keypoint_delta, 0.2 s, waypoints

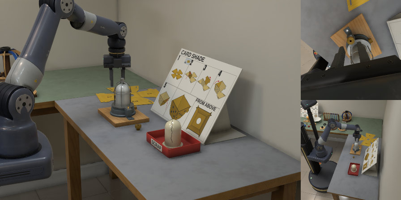R -137 499 1796, 0 100 0, 99 0 15, 34. Camera 632, 0 30 95, 100 0 0

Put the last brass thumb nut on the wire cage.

R503449492500500504501500497
